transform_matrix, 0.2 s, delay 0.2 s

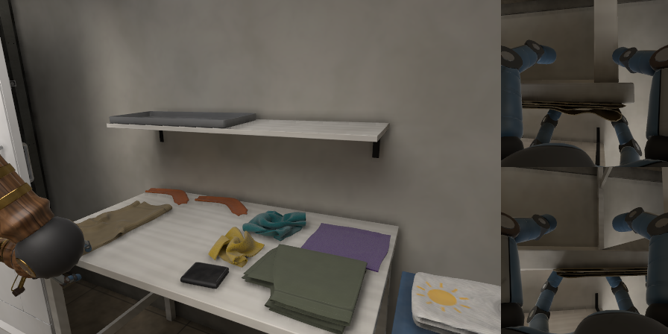R 497 -3 -20, 78 11 -61, 33 76 56, 111, tips 0 -65 179, 64 0 179, 0 66 179, -65 0 179. L 500 180 -20, 78 -12 -61, -33 76 -56, 111, tips 0 65 179, 65 0 179, 0 -66 179, -65 0 179. Base. Camera -103 -1020 545, 85 46 -25, 47 -88 -3
right matrix: -0.526 0.334 0.782 0.497 0.642 0.759 0.108 -0.003 -0.557 0.559 -0.614 -0.020; gripper: 0.111; thumb: 0.000 -0.065 0.179; index: 0.064 0.000 0.179; middle: 0.000 0.066 0.179; ring: -0.065 0.000 0.179
left matrix: -0.530 -0.329 0.782 0.500 -0.640 0.759 -0.115 0.180 -0.556 -0.562 -0.613 -0.020; gripper: 0.111; thumb: 0.000 0.065 0.179; index: 0.065 0.000 0.179; middle: 0.000 -0.066 0.179; ring: -0.065 0.000 0.179
base: 0.000 0.000 0.000

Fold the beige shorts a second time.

right matrix: -0.529 0.335 0.780 0.494 0.640 0.761 0.107 -0.003 -0.557 0.555 -0.617 -0.021; gripper: 0.095; thumb: 0.000 -0.064 0.179; middle: 0.003 0.060 0.179; ring: -0.064 -0.001 0.179
left matrix: -0.533 -0.330 0.779 0.497 -0.638 0.761 -0.115 0.180 -0.555 -0.558 -0.617 -0.021; gripper: 0.107; middle: 0.003 -0.062 0.179; ring: -0.062 0.002 0.179
